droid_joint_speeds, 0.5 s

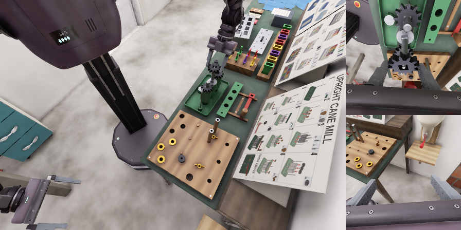R joints 50 87 -87 106 -10 23 55, 462 -283 213, 47 67 -57, 82 -57 0, 110. L joints 82 115 -108 111 -57 20 -163, 263 447 206, 17 -42 -89, 93 37 0, 59. Torso joints 826. Base. Camera 680 18 766, -47 20 -86, 53 84 -9

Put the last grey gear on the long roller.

[0.00, 0.00, 0.00, 0.00, 0.00, 0.00, 0.00, 0.00, -0.09, -0.26, -0.37, -0.22, 0.48, -0.01, 0.00, 0.57, 0.000, 0.000, 0.000, 0.000]
